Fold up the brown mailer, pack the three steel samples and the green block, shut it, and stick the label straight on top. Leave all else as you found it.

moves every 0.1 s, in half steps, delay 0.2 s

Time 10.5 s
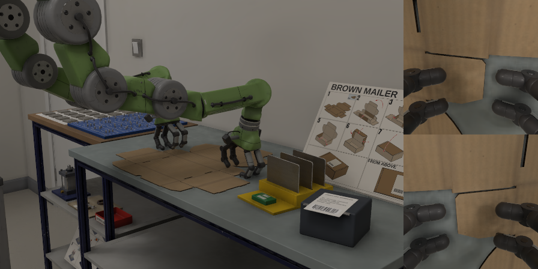C514 R525615608484597519438475574047t518469630i518532630m482532630r482469630e473549550 L471615673516597481438525574047t518531630i518468630m482469630r482531630e405558632

Lt500500501
R494510501t500499501 L499508494
R488508506 L504506488r500501501
R481506513r500499501 L510504482
R479504516 L513504477
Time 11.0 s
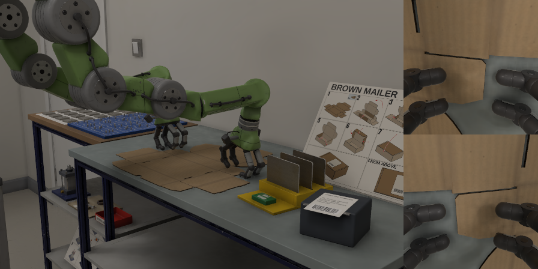C514 R525616608485597519438476575047t518469630i518532630m482532630r482469630e473550550 L472616672516597481438525575047t518531630i518468630m482469630r482531630e405558632

R479502516 L513500477
R486496511t500500501 L508494484t500500501
R488488508t500502501 L506488487t500498501
R489480507t500505500r500503500 L504478488t500496500
R489470507r500505499 L506470489t500494499r500495499
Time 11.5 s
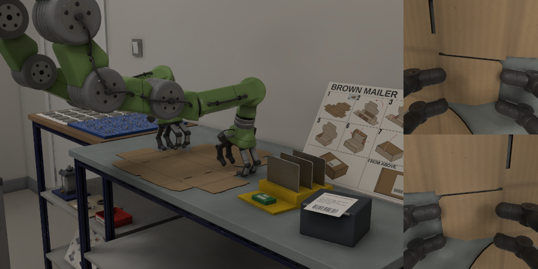C514 R522615611484597519438476575052t518464631i518532630m482532630r482465631e471550551 L474615669516597481438525575051t518536632i518468630m482469630r482535632e406558630

R485464509t500506500i500499500m500499500r500505500 L509464486t500492498r500494498
R483462512503500503500t500508498i500496499m500496499r500508498 L508462484t500493499i500503500m500503500r500493500
R480466515505500504500t500509498i500494499m500494499r500510498 L512464479495500496500t500491498i500506498m500506498r500490498
R478468518506500508500 L517468475492500494500t500493499
R474474523508500509500 L520474472489500491500r500493499
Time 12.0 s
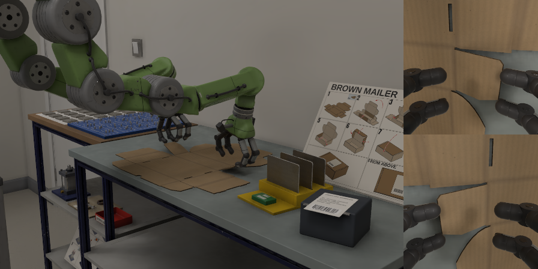C514 R521607613484597520438475574050t518464632i518530630m482530630r482465632e471548552 L475606668516597481438525574049t518535632i518470630m482470630r482535632e407556630

R473478527510500510500t500504500i500499500m500499500r500505500 L522478469488500493500i500501500m500501500
R472486529510500510500t500502500i500501500m500501500r500503500 L524484468488500493500t500498500i500499501m500499501r500497499
R470490530510500510500i500502500m500502500r500500501 L524490468489502494500i500498501m500498501r500499500
R469496529508500509500t500499501i500503501m500503501 L524496468491500492500t500501500i500497501m500497501r500501500
R469502529509500508500t500498501r500497501 L525500466489500491500t500502501r500502501
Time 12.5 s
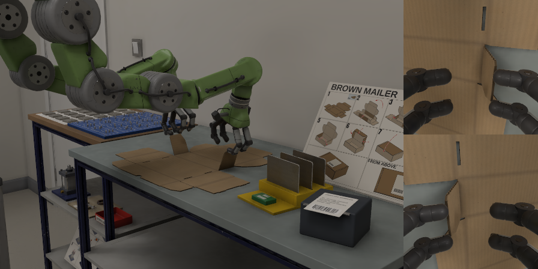C514 R516599619478594527440465572039t518472629i518527629m482527629r482473629e470546553 L481599661522594474440534572038t518528629i518473629m482473629r482527629e408553629

R470508527509500508500 L522506466491500492500i500498501m500498501r500503502
R474514525506500508500i500501500m500501500 L520512470492500494500t500503502
R477520522t500497502i500501500m500501500r500496502 L517518473
R481520520t500502501i500498500m500498500r500499501 L517522475t500498501i500502500m500502500r500501501
R482524516503500500500t500504500i500496499m500496499r500504500e495526506 L515526479t500496500i500503499m500503499r500497499e505500497
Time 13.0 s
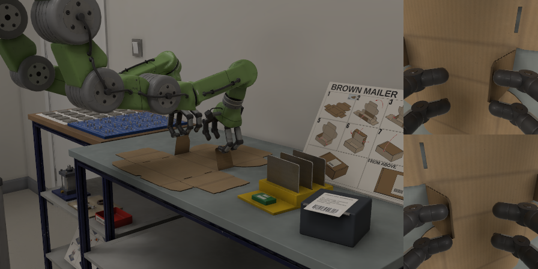C514 R510600626473591532442459570043t518471630i518529630m482529630r482471629e469547554 L486600654527591468442541570043t518530630i518471630m482471630r482529630e409554628

R483536512t500505499i500494498m500494498r500506498 L510534482t500495499i500506498m500506498r500494498
R488546506498500496500r500506499 L503544490505500504500
R497550500491500492500t500503500i500496499m500496499r500505499 L500548497509500508500t500497500i500504499m500505499r500495499
R498548499486500489500t500503500i500496500m500496500r500504500 L498548499514500511500t500497500i500504499m500504499r500495499
R497540500484500487500t500504499i500495499m500495499r500504499 L500542497516500513500t500497500i500505499m500505499r500495499
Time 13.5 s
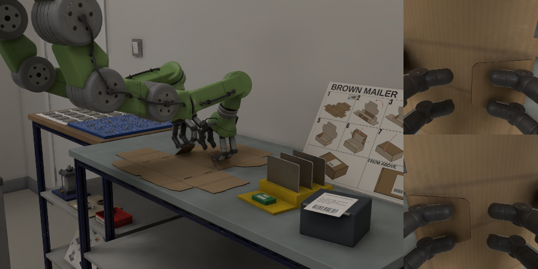C514 R507610629475592530441461571032t518476629i518523628m482523628r482477629e467553556 L489610651524592470441538571031t518524629i518476629m482477629r482524628e411556625

R497524500490500490500t500497502i500503502m500503502r500496502 L500524497512500507500t500503502i500497502m500497502r500503502
R498508496t500494502i500506502m500506502r500494502 L497506497504500501500t500507503i500494503m500493503r500507503
R501472493506500505500t500491503i500507502m500507502r500492502 L493470502492500494500t500508503m500493502
R507432488514500511500i500503501m500503501r500494503e512504482 L488430508486500489500i500497501m500497501e486498517
R509402479514500511500t500490503i500506500m500506500r500493501 L481402513488500490500t500509501i500495500m500495500r500506500e486488517
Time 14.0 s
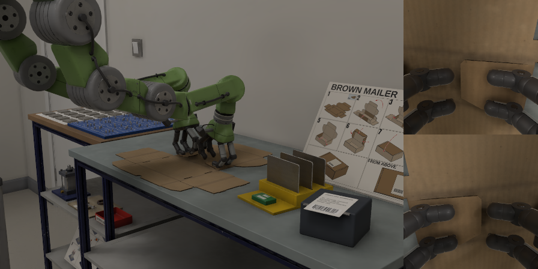C514 R507613629480595524439469573036t518474630i518526630m482526630r482475630e466553558 L489613651520595476439531573036t518526630i518474631m482474631r482525630e412556624

R502402466t500498500i500501500m500501500r500499500e510486482 L467404506494500495500t500502500i500499500m500499500r500501500e487486513
R481428444502500501500t500499499i500504500m500504500r500497499 L441428490498500499500t500502500i500496500m500496500r500504500
R458468422496500499500r500498500 L415468475503500503500t500499499r500502500
R448494409494500498500 L401494466503500505500
R449506407493500497500t500501500 L400506465503502505500
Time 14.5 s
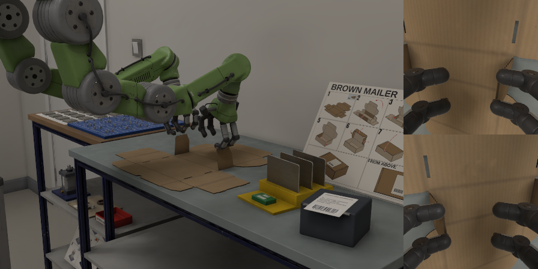C514 R506595621477593529441463571046t518468631i518530630m482530630r482470630e466552552 L481595651525593472441537571045t518532631i518471631m482470631r482530631e407555624

R454522408493498497500 L402520472503502505500
R459532410494498498500 L405532477503502505500
R462538410494500498500 L406540480504500508500
R462540410494500498500 L404542479504500508500
R462540410493500497500 L404540479503500505500
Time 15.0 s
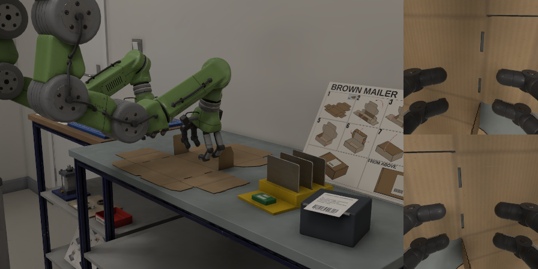C514 R494601595481595525439469573046t518469631i518531630m482531630r482469631e448562533 L453600644521595477439531573047t518532631i518469631m482469631r482531631e385565611

R464540411493498497500 L406540480505500504500
R469540424 L420542481503502505500
R474540443496500499500 L439540486502502504500
R487528469 L467526493
hold
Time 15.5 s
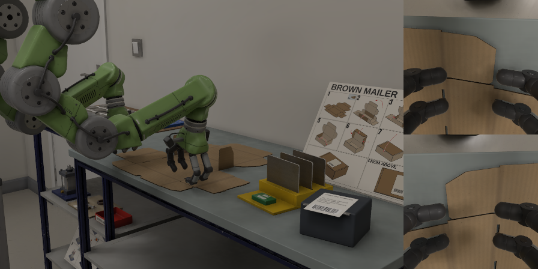C514 R485611575483596521438473574046t518469631i518531630m482531630r482469631e433567521 L432611639518596480439527574047t518532631i518469631m482469631r482531631e370571599

L498500499502500501500
hold
hold
hold
hold
